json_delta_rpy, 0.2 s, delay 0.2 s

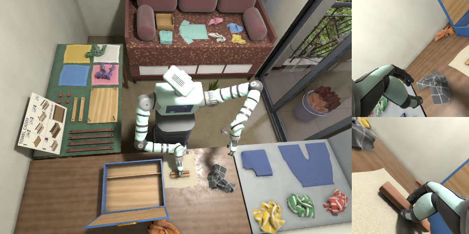R 477 2 30, 34 -1 -94, 94 -2 34, 15, tips 12 24 105, 17 51 106, 4 53 105. L 413 313 333, 0 0 -100, -100 0 0, 36, tips 13 -15 105, 18 -64 105, 4 -64 105. Base. Camera 760 -206 1580, -44 13 -89, 10 99 9

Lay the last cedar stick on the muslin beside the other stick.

{"right": {"position": {"x": 0.8, "y": 0.1, "z": -0.6}, "grip": 0.01}, "left": {"grip": 0.46}}
